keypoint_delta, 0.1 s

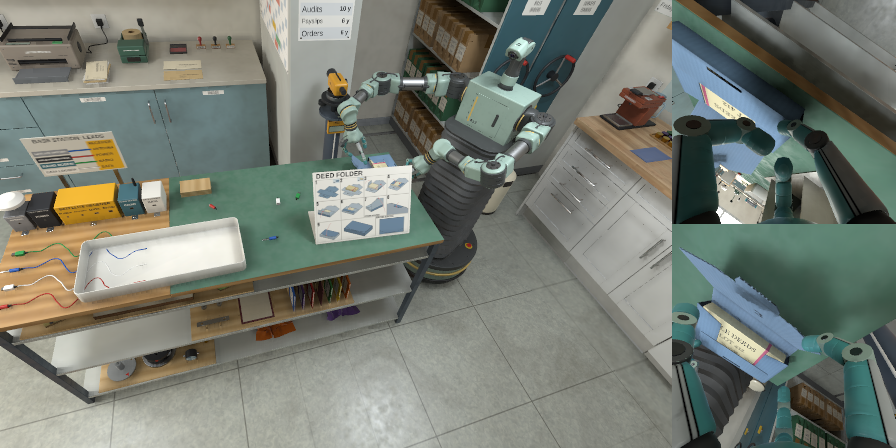R 208 1064 1426, 31 95 -4, -37 16 91, 117, tips 0 -99 137, 25 17 144, -62 36 147. L 455 1119 1345, -50 86 13, 83 51 -21, 10, tips 0 0 147, 17 -9 108, -16 -10 108. Base. Camera 1162, 7 74 66, 100 -10 0

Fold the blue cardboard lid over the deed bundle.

R475541500508495490508500507t500500499i519503504m500500500 L501504501510506499495498502t500514506i500500500m500500500 B500500500
